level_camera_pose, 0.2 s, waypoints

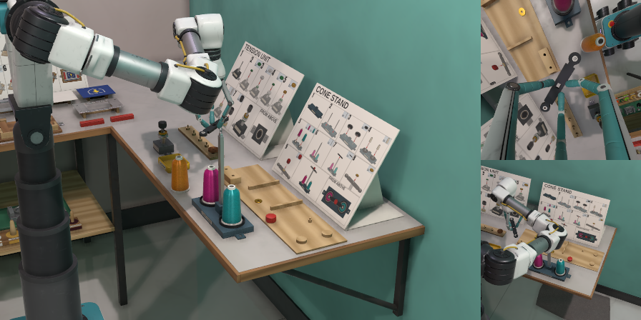R -84 869 2172, 1 100 1, -88 1 47, 25, tips 0 -22 199, 15 9 199, -14 9 199. Base. Camera 1037, 0 41 91, 100 0 0
R479717793501600501412501547025t500500500i500500500m500500500 B500500500

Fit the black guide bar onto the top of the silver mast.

R482698766500600499400500510010t500505499i500496499m500496500 B500499500
